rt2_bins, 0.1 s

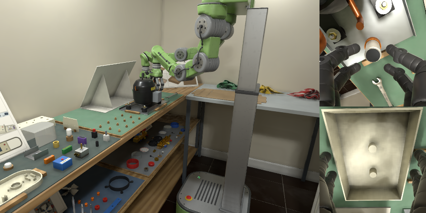R 659 -224 861, 0 1 -100, -100 0 0, 126, tips 18 -74 147, 18 74 146, -18 74 147, -18 -74 147. L 479 -39 911, 1 1 -100, 87 -50 1, 40, tips 18 28 146, 18 -28 146, -18 -28 146, -18 28 147. Base. Camera -165 1311 1248, 39 -87 -29, -91 -42 2

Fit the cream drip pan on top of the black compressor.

0 128 128 128 128 128 128 25 128 132 128 128 124 128 128 124 128 128 132 128 128 128 128 128 128 128 175 128 128 128 128 128 128 128 128 128 128 128 128 128 128 128
